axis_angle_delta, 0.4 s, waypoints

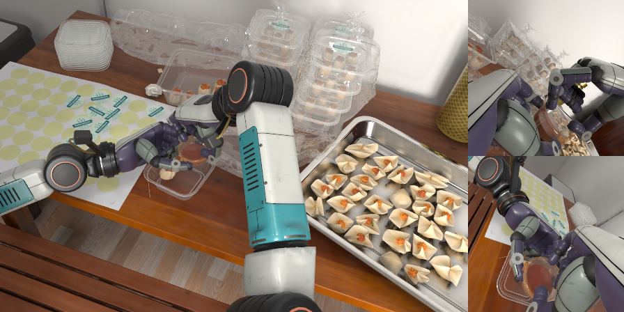R 572 -193 149, 0 1 -100, 35 94 1, 16, tips 17 23 104, 17 73 106, 7 36 86, -9 32 79, -18 32 70. L 572 -187 139, 0 -100 0, -100 0 0, 20, tips 10 -20 121, 14 -77 123, 7 -32 70, -8 -28 65, -17 -31 57. Camera 85 -396 733, 64 17 -75, 33 -94 7

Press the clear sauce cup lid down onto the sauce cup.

right position: 0.0 0.0 2.9; rotation: -0.78 0.59 -0.20 0.3; gripper: 1.7; thumb: 0.0 0.0 0.0; index: 0.0 0.1 0.0; middle: 0.0 -0.1 0.0; ring: 0.1 0.0 -0.1; little: 0.0 0.0 0.1
left position: 0.0 0.0 0.0; rotation: 0.99 -0.11 0.09 0.5; gripper: 0.6; thumb: 0.3 -0.4 -0.1; index: 0.2 0.6 0.0; middle: 0.0 -0.1 0.6; ring: -0.1 -0.1 0.3; little: 0.0 0.0 0.5
